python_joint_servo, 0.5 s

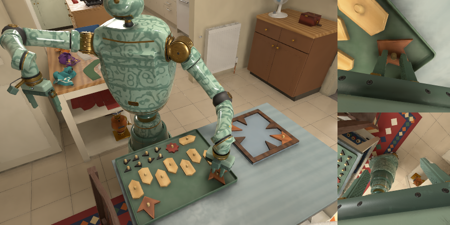R joints 125 51 -111 110 -105 104 -158, 424 -249 1120, 0 0 -100, 0 -100 0, 110. L joints 10 43 3 93 86 -123 22, 374 477 830, -1 -1 -100, 34 94 -1, 27. Torso joints 356. Base. Camera 998 463 1670, -74 -23 -63, -26 96 -5
right.servo_j([2.183, 0.893, -1.944, 1.920, -1.834, 1.820, -2.757])
right.gripper.move(0.110)
left.servo_j([0.170, 0.748, 0.059, 1.618, 1.498, -2.146, 0.384])
left.gripper.move(0.027)
torso.move(0.356)
base.move(0.000, 0.000, 0.000)

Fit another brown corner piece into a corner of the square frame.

left.servo_j([0.170, 0.748, 0.059, 1.618, 1.497, -2.146, 0.383])
left.gripper.move(0.000)
